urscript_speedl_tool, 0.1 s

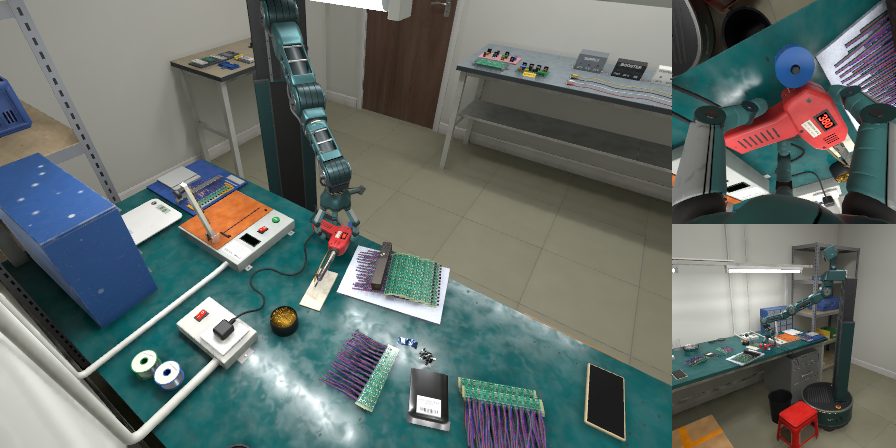R 0 750 825, -1 99 -14, 1 -14 -99, 73, tips 0 -31 151, 54 31 152, -36 21 152. Base. Camera 1560, 0 66 75, 100 0 0

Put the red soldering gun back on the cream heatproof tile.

speedl(in_tool([-0.008, -0.011, 0.077, 0.00, 0.00, 0.00]), a=5)
rq_move(154)
set_thumb([0.000, 0.000, 0.000])
set_index([0.000, 0.000, 0.000])
set_middle([0.000, 0.000, 0.000])
set_base([0.000, 0.000, 0.00])
